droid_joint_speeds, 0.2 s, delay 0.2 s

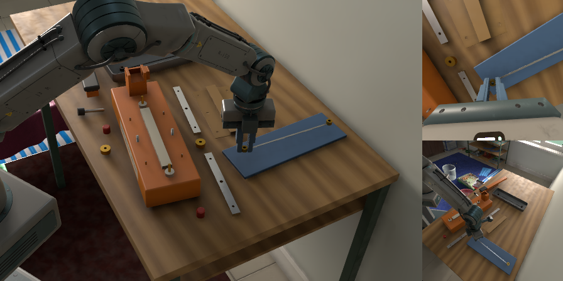R joints 55 47 27 86 -25 53 -56, 522 -373 47, 0 0 -100, 58 -82 0, 13. Torso joints 450. Base. Camera -327 -757 909, 64 36 -68, 52 -86 4

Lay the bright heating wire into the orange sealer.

[-0.32, -0.43, -0.15, 0.52, 0.26, -0.17, 1.40, 1.00, 0.004, 0.000, 0.000, 0.00]
